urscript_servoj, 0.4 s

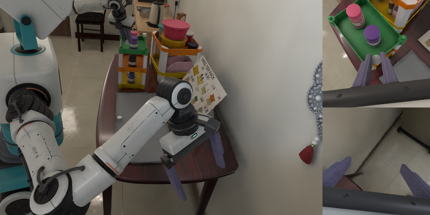R joints 121 85 -91 102 -102 105 -89, 427 -546 1110, 33 -26 -91, -94 -22 -27, 128. L joints 110 59 -90 93 -107 97 70, 559 425 1093, 38 31 -87, 64 -76 1, 22. Torso joints 346. Base. Camera 94 -864 1626, 41 71 -58, 90 -42 12
servoj([2.1177, 1.4802, -1.5809, 1.7830, -1.7755, 1.8257, -1.5531]) # right
rq_move(0) # right
servoj([1.9117, 1.0284, -1.5651, 1.6249, -1.8754, 1.6966, 1.2223]) # left
rq_move(210) # left
set_torso([0.346])
set_base([0.000, 0.000, 0.0000])

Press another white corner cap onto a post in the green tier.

servoj([1.9461, 1.1033, -1.5303, 1.3640, -1.9041, 1.6566, 0.8810]) # left
rq_move(231) # left
set_base([0.000, 0.000, 0.0001])
